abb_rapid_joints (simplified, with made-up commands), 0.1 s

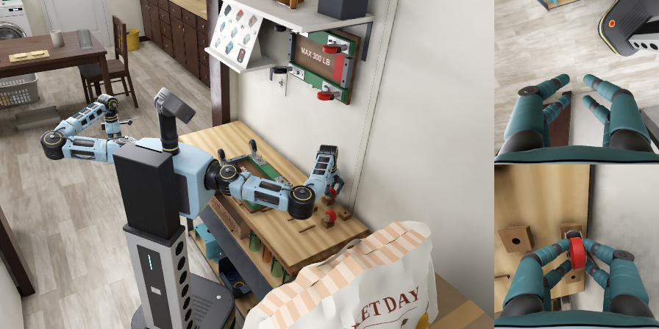R joints 109 97 -103 100 -100 85 -142, 412 -555 87, 19 -14 -97, 79 -57 24, 14, tips 18 -15 130, 19 15 130, -19 16 131, -19 -13 130. L joints 79 126 -60 133 -71 100 -129, 231 448 165, 0 0 -100, -75 -66 0, 19, tips 18 17 131, 19 -18 131, -19 -18 131, -19 17 131. Torso joints 593. Base. Camera -942 -756 1129, 75 34 -57, 41 -91 1
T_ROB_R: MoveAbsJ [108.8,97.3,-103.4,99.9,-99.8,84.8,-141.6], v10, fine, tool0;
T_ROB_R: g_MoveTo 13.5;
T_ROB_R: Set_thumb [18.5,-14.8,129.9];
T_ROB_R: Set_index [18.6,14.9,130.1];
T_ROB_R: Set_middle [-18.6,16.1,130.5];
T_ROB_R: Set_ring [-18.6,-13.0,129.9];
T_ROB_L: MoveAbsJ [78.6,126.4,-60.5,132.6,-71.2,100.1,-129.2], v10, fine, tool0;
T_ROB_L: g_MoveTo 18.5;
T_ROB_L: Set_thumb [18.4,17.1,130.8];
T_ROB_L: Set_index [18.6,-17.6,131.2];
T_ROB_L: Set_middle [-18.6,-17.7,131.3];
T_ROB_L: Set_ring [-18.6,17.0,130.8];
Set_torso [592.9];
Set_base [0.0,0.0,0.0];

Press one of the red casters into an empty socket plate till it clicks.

T_ROB_R: MoveAbsJ [110.1,96.8,-100.4,100.6,-99.6,88.9,-141.0], v150, fine, tool0;
T_ROB_R: g_MoveTo 0.0;
T_ROB_R: Set_thumb [18.5,25.2,97.9];
T_ROB_R: Set_index [18.6,-34.9,76.1];
T_ROB_R: Set_middle [-18.6,-35.7,74.6];
T_ROB_R: Set_ring [-18.6,35.8,75.0];
T_ROB_L: g_MoveTo 18.3;
T_ROB_L: Set_thumb [18.3,16.5,130.8];
T_ROB_L: Set_index [18.6,-17.7,130.7];
T_ROB_L: Set_middle [-18.6,-18.0,131.4];
T_ROB_L: Set_ring [-18.6,17.3,130.9];
Set_base [-0.1,-0.1,0.0];
